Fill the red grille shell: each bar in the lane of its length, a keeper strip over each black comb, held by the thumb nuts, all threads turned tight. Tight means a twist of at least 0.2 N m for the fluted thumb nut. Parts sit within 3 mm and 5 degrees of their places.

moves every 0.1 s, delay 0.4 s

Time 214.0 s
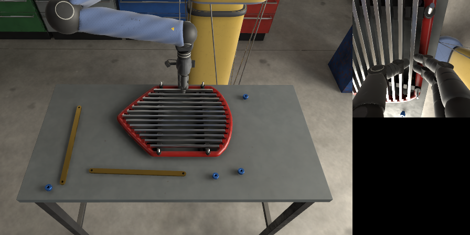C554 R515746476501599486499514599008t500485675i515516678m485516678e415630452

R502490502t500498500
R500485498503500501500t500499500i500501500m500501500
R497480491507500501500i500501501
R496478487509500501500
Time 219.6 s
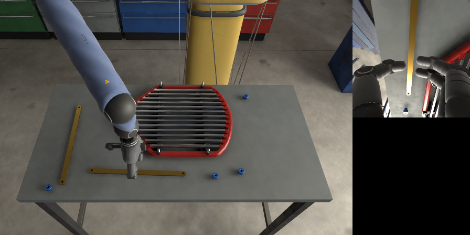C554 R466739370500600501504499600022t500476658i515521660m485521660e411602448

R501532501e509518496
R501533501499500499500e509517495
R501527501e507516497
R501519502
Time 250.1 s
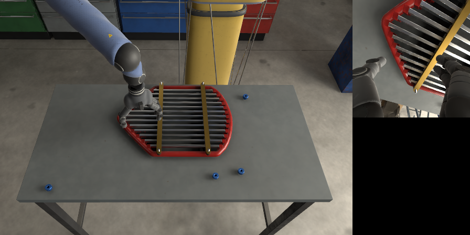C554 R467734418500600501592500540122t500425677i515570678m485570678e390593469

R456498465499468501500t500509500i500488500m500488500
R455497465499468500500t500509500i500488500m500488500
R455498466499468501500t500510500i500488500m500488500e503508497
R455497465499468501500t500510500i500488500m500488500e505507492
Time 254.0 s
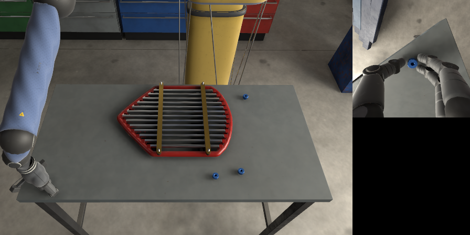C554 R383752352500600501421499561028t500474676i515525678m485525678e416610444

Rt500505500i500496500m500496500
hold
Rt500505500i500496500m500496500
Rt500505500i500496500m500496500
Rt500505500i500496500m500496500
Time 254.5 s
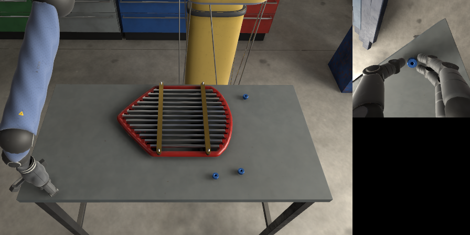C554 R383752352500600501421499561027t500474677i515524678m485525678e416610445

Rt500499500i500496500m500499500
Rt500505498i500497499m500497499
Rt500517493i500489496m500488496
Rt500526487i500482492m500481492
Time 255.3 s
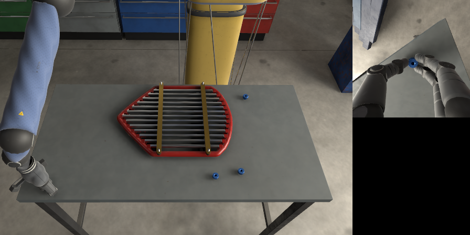C554 R383752352500600501421499561011t500484676i515518678m485518677e416610445

Ri500484494
hold
hold
R501496502
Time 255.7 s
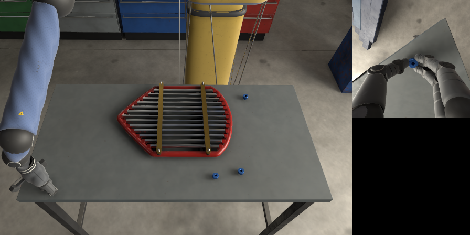C554 R383752352500600501421499561010t500484675i515518677m485518677e416610445

R501492502
R502482503
R505472504500499500500
R513463506500496500500
R523461510500492500500t500519492i500483493m500484494
R536468514500488500500
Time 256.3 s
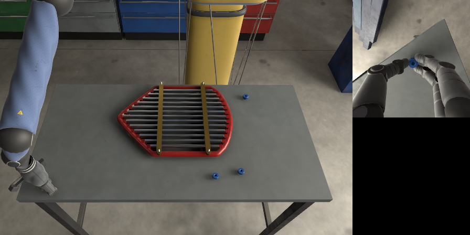C554 R383750352500600500421499561010t500484675i515518678m485518677e415609445

R545479517501484500500t500522490i500481492m500482493
R551490518501483500500t500525488i500478491m500480492e492496507
R553496518501482500500t500526487i500477490m500479491e495501505
R552498519501482499500
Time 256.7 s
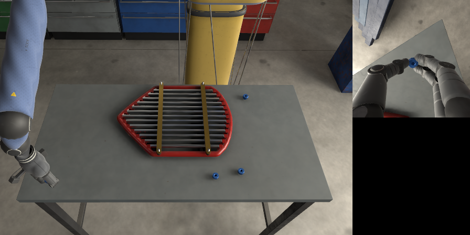C554 R389736354499600499416499555010t500484676i515518677m485517677e407596450

R553498518501481499500
R553499520501482499500
R553498519501482499500
R552498519500482499500
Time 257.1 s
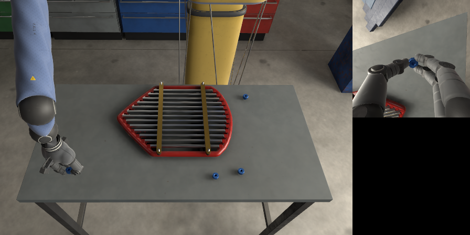C554 R410732362498600500405498532010t500485676i515517677m485517677e401590456

R552499519500482500500
R552499519501482500500
R553498518501482499500
R552498519500482499500
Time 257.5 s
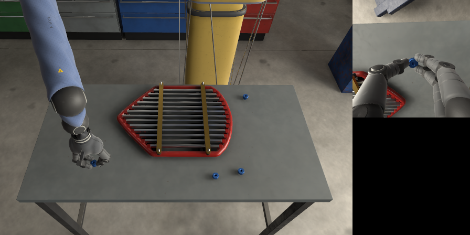C554 R432732369499600500400499505010t500485676i515517677m485517677e400587457

R552498519500482500500e514495485
R553498519501482500500
R552499518501482500500
R549500518500483499500
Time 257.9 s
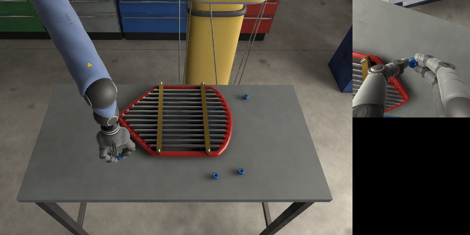C554 R453732377499600500402499479010t500485675i515517677m485517677e403586454

R545501517500485499500
R536503514501488499500
R526505510501491500500
R514504506500495500500
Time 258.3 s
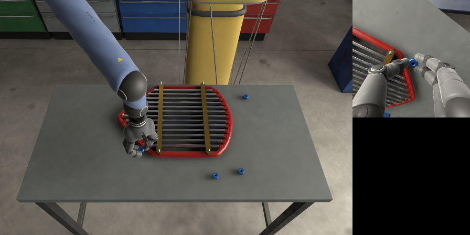C554 R475733385499600500411499454010t500485676i515517677m485517677e410584447

hold
hold
hold
hold
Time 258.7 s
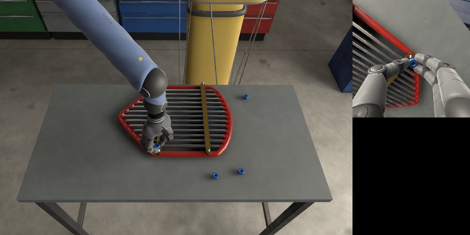C554 R488735390499600500420499440010t500485676i515517677m485517677e416585441

hold
R501499499
hold
hold
hold
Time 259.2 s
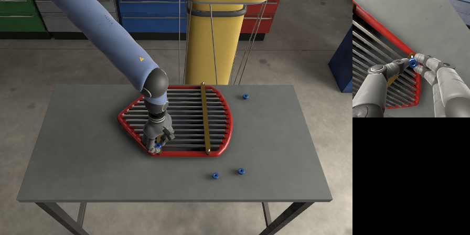C554 R488735390499600500420499440010t500485676i515517677m485517677e417586441

R501500502500494500500e502498498
R502502503500490500500
R502503502500492500500
R501503502
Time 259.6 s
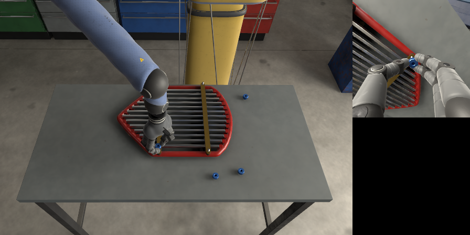C554 R488735389499600500420499440010t500485676i515517677m485517677e417586441

R500501501
R501501501
R501502501
R501501501
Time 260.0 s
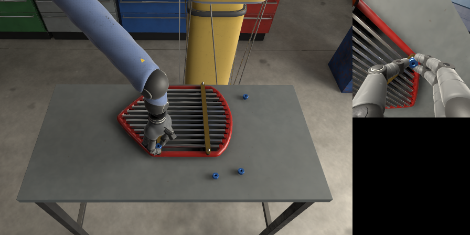C554 R489736390499600500426500432010t500485676i515517677m485517677e418585440

R501500501
hold
hold
hold
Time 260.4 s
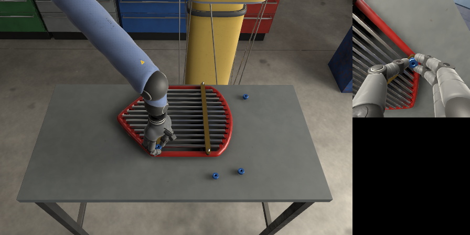C554 R489738390500600500427500432010t500485676i515517677m485517677e418586440

R501500501
R501503501
R501503501500501500500
R501502501500503500500t500525488
R501500501500511500500
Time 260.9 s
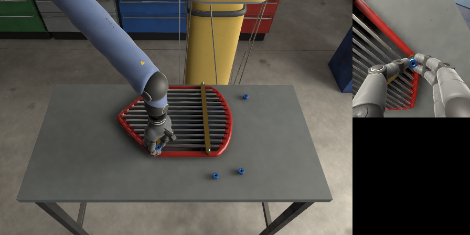C554 R489738390500600500427500432010t500485676i515517677m485517677e418586440

R501499501500521500500
R501499501500534500500
R501499500500545500500
R501499500500550499500e496515504
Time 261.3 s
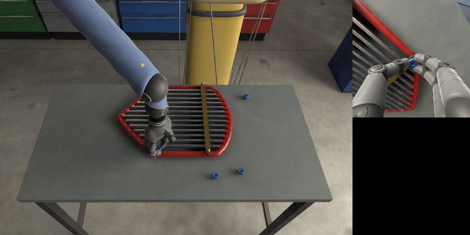C554 R489740390500600500424500435010t500484676i515517677m485517677e418587440

R501499500500551499500
R501499500500552500500
R501499500500552500500
R501499500500551500500
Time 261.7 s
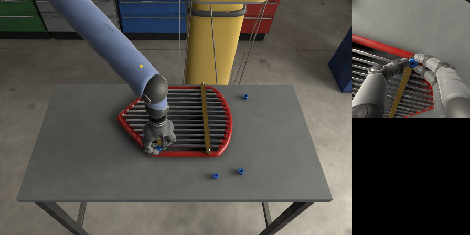C554 R489740389500600500402500483010t500484676i515517677m485517677e417592441

R500499501500551500500e496514505
R500500501499551500500
R500499501499551500500
R500499501500551500500e497514505
